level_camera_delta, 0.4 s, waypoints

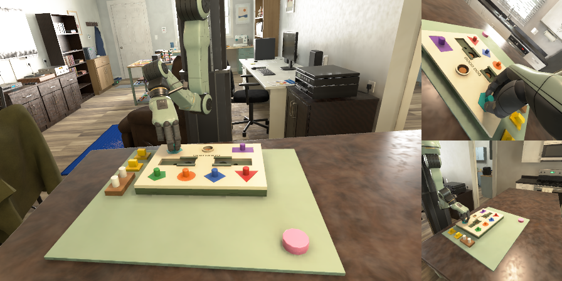R -153 361 785, 1 100 0, 23 0 -97, 13, tips 19 39 149, 31 71 150, 8 69 150, -13 51 68. Base. Camera 426, -3 41 91, 100 7 0

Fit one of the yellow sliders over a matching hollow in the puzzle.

R465465508500512500522t500491500i500511500m500514500r500498507 B500500500
